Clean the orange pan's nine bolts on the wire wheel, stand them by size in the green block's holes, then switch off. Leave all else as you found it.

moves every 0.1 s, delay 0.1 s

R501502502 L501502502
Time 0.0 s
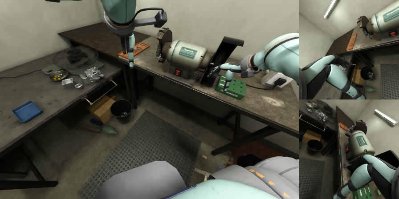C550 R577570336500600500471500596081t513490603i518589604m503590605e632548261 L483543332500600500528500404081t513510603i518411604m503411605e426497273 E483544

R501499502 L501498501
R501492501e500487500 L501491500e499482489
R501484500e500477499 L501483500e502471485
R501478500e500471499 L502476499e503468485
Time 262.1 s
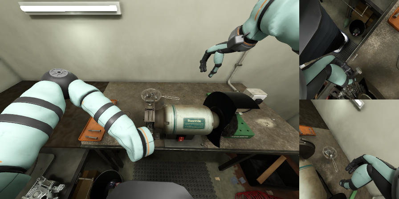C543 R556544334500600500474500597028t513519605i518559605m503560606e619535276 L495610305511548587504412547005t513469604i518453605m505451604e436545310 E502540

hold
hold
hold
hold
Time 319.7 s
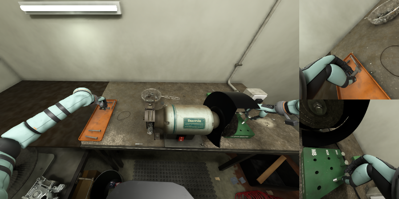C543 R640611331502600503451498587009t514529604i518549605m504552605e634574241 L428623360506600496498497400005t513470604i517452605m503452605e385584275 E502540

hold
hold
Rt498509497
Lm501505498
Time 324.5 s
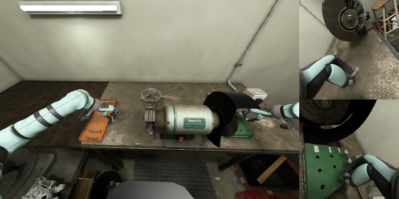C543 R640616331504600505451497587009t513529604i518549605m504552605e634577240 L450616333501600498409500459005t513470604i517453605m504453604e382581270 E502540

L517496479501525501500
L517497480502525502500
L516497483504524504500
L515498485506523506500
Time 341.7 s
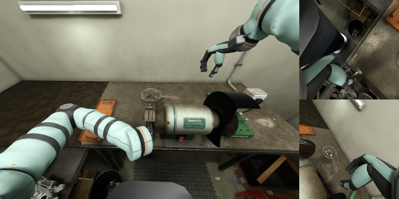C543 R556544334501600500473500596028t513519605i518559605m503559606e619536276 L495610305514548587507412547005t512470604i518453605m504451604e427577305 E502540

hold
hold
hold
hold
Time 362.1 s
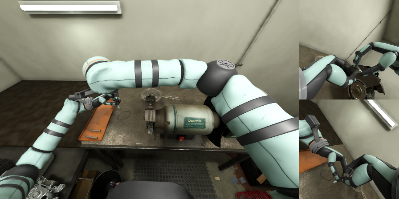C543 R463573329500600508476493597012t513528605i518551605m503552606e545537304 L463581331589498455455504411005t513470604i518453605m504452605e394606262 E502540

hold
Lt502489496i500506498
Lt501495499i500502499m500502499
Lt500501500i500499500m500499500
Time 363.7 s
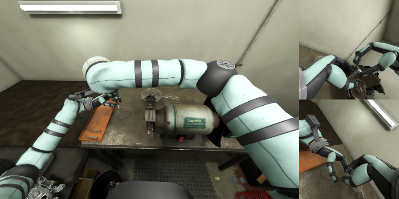C543 R463573329500600508476493597010t514528605i518550605m503552605e545537304 L463581331589498455455504411024t512479604i518443605m504443605e394606262 E502540

L499501500
R502500499 L496502502
R502497499 L491504505500499501500
R501492499 L486506508501499502500
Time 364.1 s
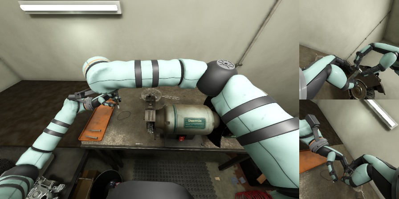C543 R464573329500600508476493597010t514528604i518550605m504552606e545537304 L462581331589498455455504411024t512479604i518443605m504442605e394606262 E502540

R502485500 L482508512501499506500
R503477500 L480511516502498510500
R509470502499498500500 L481512519503496516500
R517465505498495499500t498510497i500495499e515484498 L482513522504494520500
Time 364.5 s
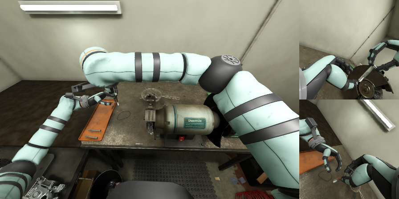C543 R464567330500600508476493597010t514528604i518550605m504552606e545533303 L454585337590507457457502410024t512479604i518443605m504442605e392603265 E502540

R528463509497491500500t498511496i499494498m500493497 L484514523504494523500
R537463512497489500500t498512496 L484514524504494524500
R544468513497490500500t499513496i499494498 L484514525504493524500
R549475513497493500500 L484514524504493524500
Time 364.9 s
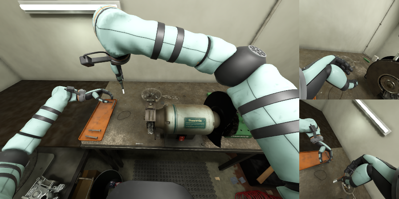C543 R475550334499600504464496593010t513528604i517550605m503552606e557528303 L446592348586538466465494407024t512479604i518443605m504442605e389593271 E502540

R554485511 L484514524505494524500
R558493510499500499500m501492497e542502495 L484514524505494524500
R560498509499502499500 L485514523505493525500
R561500509499504500500 L485515524505493525500
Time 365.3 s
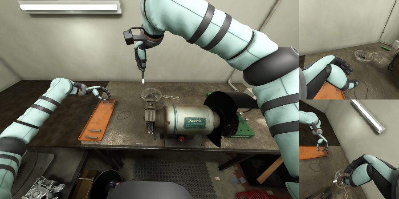C543 R498542339499600501458499591010t513529604i517550605m503552606e576530302 L438599359569568476477490403024t513479604i518443605m504442605e388585277 E502540

R561501509500504500500 L485515524504493524500
R561501509500504499500 L485516524504494524500
R561500509499504499500 L486516524505494524500
R560500508499504500500e533506481 L487516524505494524500
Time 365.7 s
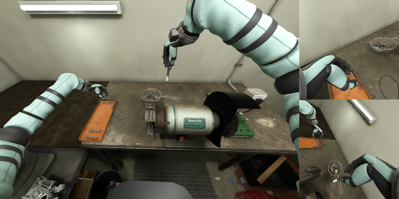C543 R524542343499600501463499593010t513529605i517550605m504552606e596534296 L430607371542590487490490401024t513479604i518443605m504442605e391579283 E502540

R560501508500503500500e529508482 L488516522504494522500
R560501508500503499500 L490517519504495520500
R540500504 L494512512503497513500
R515502500
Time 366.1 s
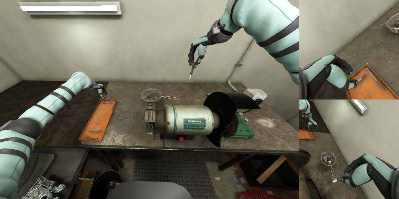C543 R550542347499600500467499595010t513529605i517550605m504552606e610538287 L422614381511599495501495400024t513479604i518443605m504442605e397578289 E502540

Rt499511496i500495498m500493497 L500502499501499501500
Rt499509497i500497499
hold
hold
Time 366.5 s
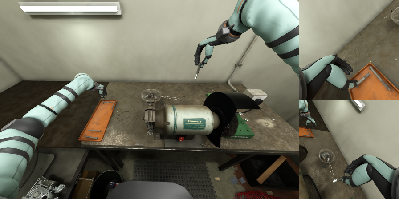C543 R554542348500600500468500595010t513528604i518550605m503552606e611539286 L421616382507600496503496400024t513479604i518443605m504442605e397578290 E502540

hold
hold
hold
hold
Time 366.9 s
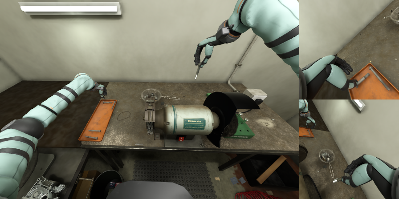C543 R554543348500600500468500595010t513528604i518550605m503552606e611539286 L421616382507600496503496400024t513479604i518443605m504442605e397578290 E502540

hold
hold
R526501501 L499507503500500503500
R552502502500499500500 L498513505501499506500
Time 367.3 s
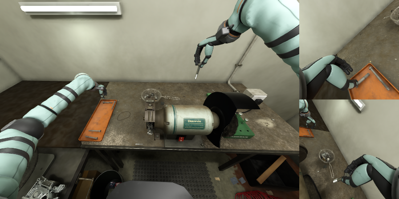C543 R554543348500600500468500595010t513528604i518550605m503552606e611539286 L421616382507600496503496400024t513479604i518443605m504442605e397578290 E502540

R563503501500497501500 L500512504
R563502500500496500500t499511497i500496499 L500508501
R561502499500496499500t499512496i500495498m501492497e513504484 L500504499
R560502499500496500500t500513495i500494498
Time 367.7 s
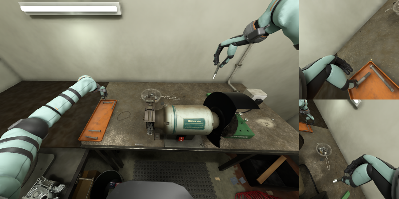C543 R578543349499600500464500593010t513528604i518550605m503552606e620542276 L420620384502600497504497400024t513479604i518443605m504442605e399580291 E502540

R560503499500496500500m500492496
R559504498501496499500i499495498
R554512494501496499500
R547521491501496499500
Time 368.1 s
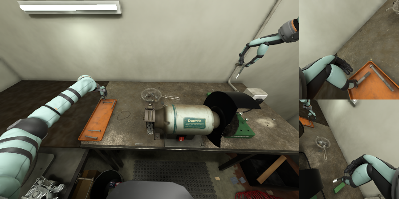C543 R604543349499600500458499591009t513529604i518549605m503551606e625544270 L421620384502600497504497400024t513479604i518443605m504442605e399580291 E502540

R536532486501497499500
R528542481501498498500
R523549477501498498500t499508498i500498500m501494498
R519553477501498499500e512518467
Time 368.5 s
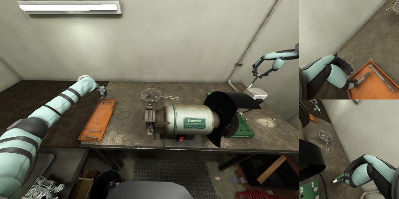C543 R621556343500600502454498589009t513529604i517549604m502551605e631550259 L421620384502600497504497400024t513479604i518443605m504442605e399580291 E502540

R515555479501498499500e509520470
R511556481i500497499m501493497
R508555485
R505552489
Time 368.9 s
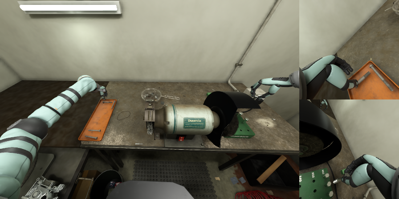C543 R628579335502600504451497587010t513528604i518550605m503552606e635560245 L420620384502600497504497400024t513479604i518443605m504442605e399580291 E502540

R502545492
R501538495500499500500
R500531498
R500524499
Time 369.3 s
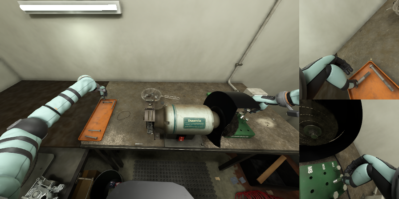C543 R630599332502600504451497587010t513528604i518549605m503551606e635570239 L420620384502600497504497400024t513479604i518443605m504442605e399580291 E502540

R500517499
R500510498
R500505499
hold
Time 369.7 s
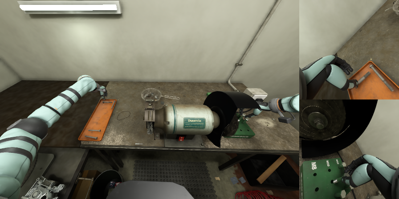C543 R630607331501600504451497587010t513528604i518549605m503551606e634574239 L420620384502600497504497400024t513479604i518443605m504442605e399580291 E502540

hold
hold
hold
hold
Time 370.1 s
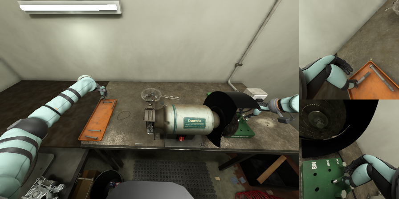C543 R630607332502600504451497587010t513528604i518549605m503551606e634574239 L420620384502600497504497400024t513479604i518443605m504442605e399580291 E502540

R500500499 L499501500
hold
L499500499
hold
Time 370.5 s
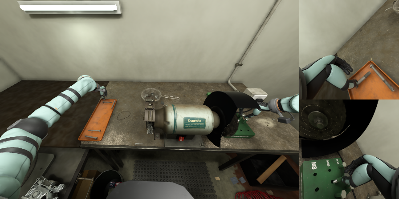C543 R629607332502600504451497587010t513528604i518549605m503551606e634574239 L420620384502600497504497400024t513479604i518443605m504442605e399580291 E502540

hold
hold
hold
hold
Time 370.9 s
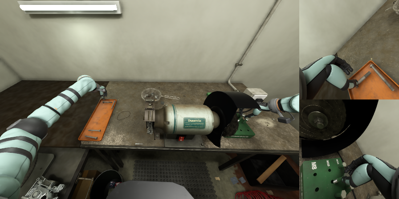C543 R629607332502600504451497587010t513528604i518549605m503551606e634574239 L420620384502600497504497400024t513479604i518443605m504442605e399580291 E502540

hold
hold
hold
hold
